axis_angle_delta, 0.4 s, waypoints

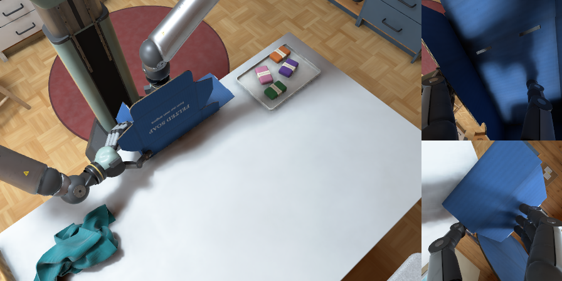R 443 -111 904, -20 95 -25, -74 3 68, 87, tips 0 -52 147, 23 57 147, 0 52 148, -23 51 148. L 359 50 848, -12 7 -99, 87 -47 -14, 126, tips 0 76 145, 23 -74 147, 0 -74 147, -23 -74 146. Base. Camera 1003 -242 1841, -39 28 -88, 64 77 -4

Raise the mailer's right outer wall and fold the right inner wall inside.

right position: -0.1 0.0 -0.2; rotation: -0.49 -0.24 -0.84 1.8; gripper: 8.7; thumb: 0.0 -0.1 -0.2; index: 0.0 -0.4 0.0; middle: 0.0 0.1 -0.1; ring: 0.0 0.2 -0.1
left position: -0.4 0.2 -1.0; rotation: 0.37 0.93 -0.01 3.8; gripper: 11.7; thumb: 0.0 -1.4 0.5; index: 0.0 0.1 0.1; middle: 0.0 0.0 0.0; ring: 0.0 0.0 0.0
base: 0.0 0.0 0.0
